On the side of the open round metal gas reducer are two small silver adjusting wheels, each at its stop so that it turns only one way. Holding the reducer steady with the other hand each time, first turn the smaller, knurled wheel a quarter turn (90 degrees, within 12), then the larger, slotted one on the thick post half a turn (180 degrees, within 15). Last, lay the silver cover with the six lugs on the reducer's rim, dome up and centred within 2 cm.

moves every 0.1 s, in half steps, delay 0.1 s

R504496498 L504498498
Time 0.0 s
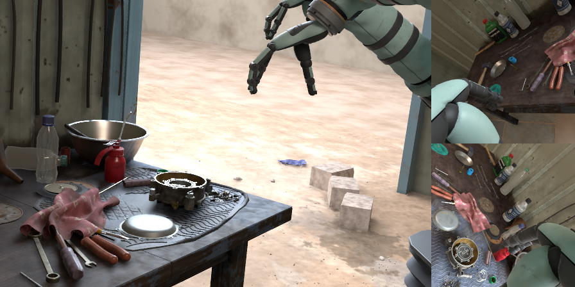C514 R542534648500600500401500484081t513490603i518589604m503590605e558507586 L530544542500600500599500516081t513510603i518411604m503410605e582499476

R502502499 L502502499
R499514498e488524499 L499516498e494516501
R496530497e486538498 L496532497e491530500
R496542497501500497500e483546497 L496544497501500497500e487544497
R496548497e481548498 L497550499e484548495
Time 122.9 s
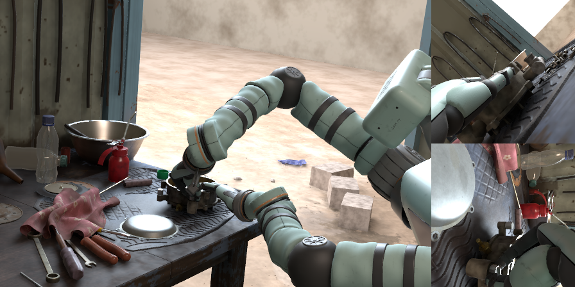C514 R497619617535582545421500562001t514531604i513551605m506538553e542560640 L508630623459578547552562441020t558426573i526396595m505391602e548609515

R500500500500500500500t501519492i504479491
Rt501521491i504477490
Rt502522490i505476489 Li497533509
R497500499500498500500t502523490i505475488
R499500498500490500500t502524489i505474487
R501500497500480500500t503525488 Lm499500501
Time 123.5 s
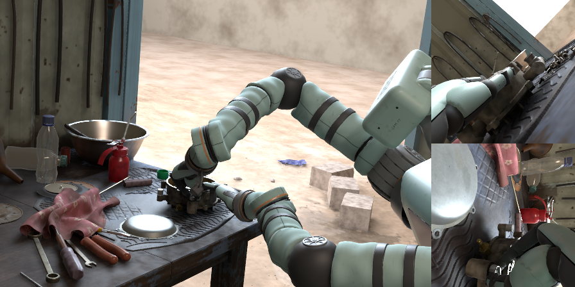C514 R497619617533582547419500558000t513531604i513550605m506538553e543561641 L508630623459578547552562441020t558426573i526397595m505391602e548609515

R501500497500476500500
R501498497499476498500
R498500496499486498500i506473486
R498500496 Lm500501500
R498500496500498500500
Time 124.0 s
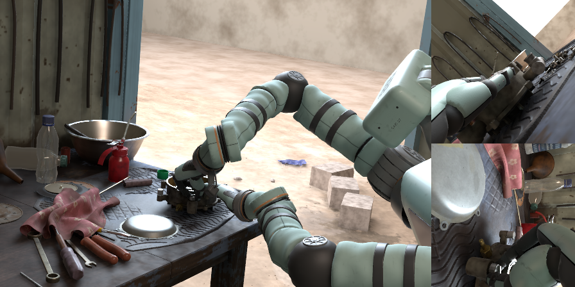C514 R497619617525582552410500544000t514532604i513550605m506538553e545564646 L508630623459578547552562441020t558426573i526397595m504390602e548609515

hold
Lm501501500
R498500496500498500500
R498500495500490500500
R499500492500480500500
R499500494498476501500
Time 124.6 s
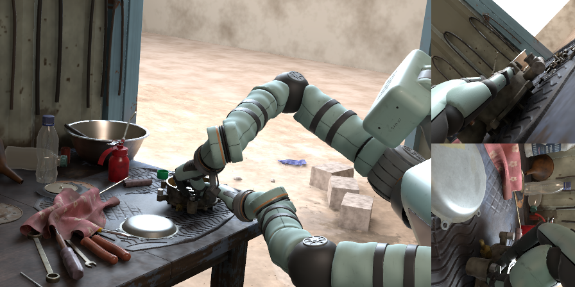C514 R497619617523582553408500540000t514532604i513550605m506538553e545564647 L508630623459578547552562441020t558426573i526396595m505391602e548609515

R499500494497476499500 Li498532510
R499500494499484498500
hold
R499500492500498500500
hold
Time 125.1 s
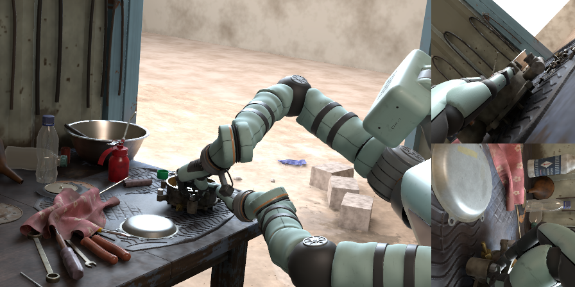C514 R497619617515582556403500526000t514532604i513551605m506538553e547566651 L508631623459578547552562442020t558426573i526396595m505391602e548609515

R499500494500498500500 Li498533510
R499500494499488498500
R499500494497478499500 Lm499501500
R501500493498474501500t501524489
R501500493500476500500 Li498534509
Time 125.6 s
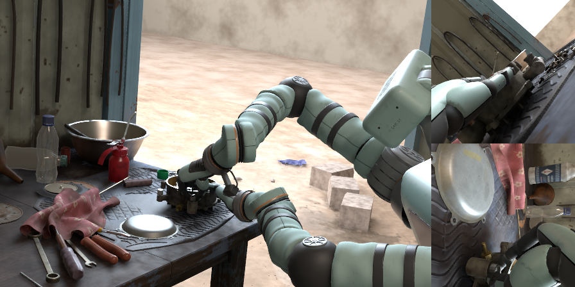C514 R497619617512582557402500520000t514532604i513551605m506538553e549568653 L508631622459578547552562442020t558426573i526396595m505391602e548609515

hold
R499500494499494498500
Lm500499500
Li498533509
Rt501518492i504479490
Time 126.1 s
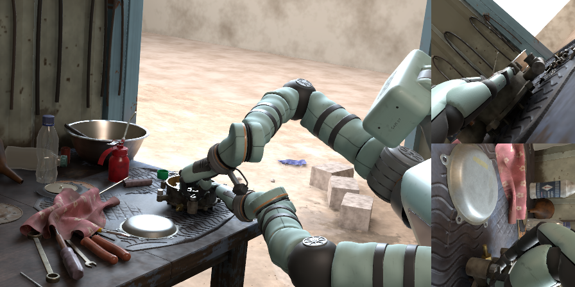C514 R497619617504582558400500507000t513532604i513550605m506538553e551569656 L507630622459578547552562442020t558426573i526397595m504390601e548609515

Rt500506498i501492498
Rt500499500i500501500
Rt500499500i500501500
Rt500498500i500501500
Rt501498500i500501500
Ri500502500
R500500500i500502499
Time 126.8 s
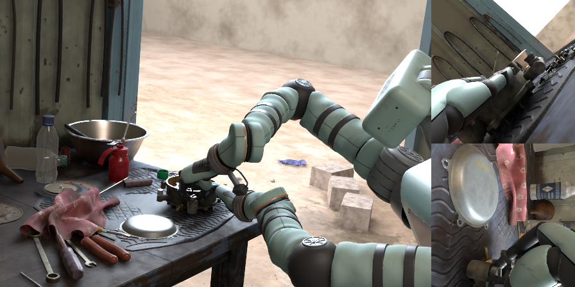C514 R497619616504582557400500506005t513528604i513554606m506538553e551569656 L507630622459578547552562442020t558426573i527397595m504390601e548609515

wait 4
Ri500499501 Li497532509
Ri500498501
Ri500498500
R500498500
R499498503
Ri500499500
